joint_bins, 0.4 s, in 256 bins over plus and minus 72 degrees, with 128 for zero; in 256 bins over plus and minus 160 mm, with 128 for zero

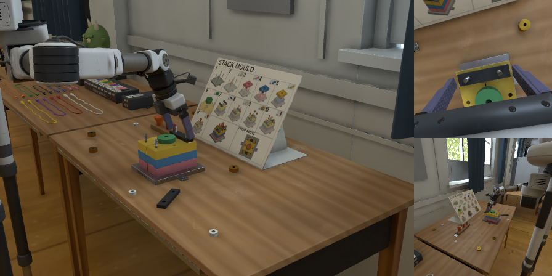R joints 80 98 -95 133 -98 65 -144, 649 -64 118, 30 10 -95, 33 -94 0, 105. Torso joints 659. Base. Camera 384 -1382 564, 24 91 -33, 96 -26 -2

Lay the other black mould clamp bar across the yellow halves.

139 133 135 131 131 131 154 243 128 128 128 128
